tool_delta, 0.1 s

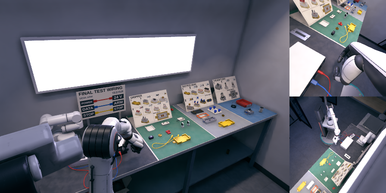R -90 831 877, -30 95 8, 84 22 49, 6, tips 24 47 155, 25 87 157, 9 62 105, -14 57 94, -30 55 85. Base. Camera 921, 1 42 91, 100 -2 0

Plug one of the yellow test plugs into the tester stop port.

R500502500501500500499t500500500i500499500m500500500r500500500l500500500 B489449500
